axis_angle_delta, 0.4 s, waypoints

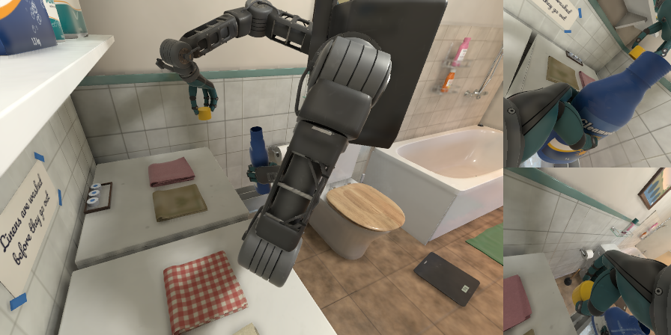R 494 -90 1175, 0 -1 -100, -23 -97 1, 42, tips 15 17 124, 22 71 125, 4 75 126, -12 70 122. L 258 -84 982, 47 -84 -27, -83 -52 19, 53, tips 12 -14 124, 21 -82 125, 3 -82 125, -13 -85 122. Base. Camera 66 667 1439, 25 -82 -52, -95 -30 3

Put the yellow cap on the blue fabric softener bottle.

right position: 0.0 0.0 0.0; gripper: 2.7; thumb: 0.0 0.7 -0.1; index: 0.0 -0.3 -0.1; middle: 0.0 -0.3 -0.1; ring: -0.1 -0.2 -0.1
left position: 8.5 4.4 2.0; rotation: 0.55 -0.84 0.00 9.7; gripper: 3.8; thumb: 0.6 -3.4 -0.9; index: 0.0 2.2 -0.3; middle: 0.1 1.4 -0.3; ring: 0.0 0.5 0.0
base: 0.0 0.0 0.0
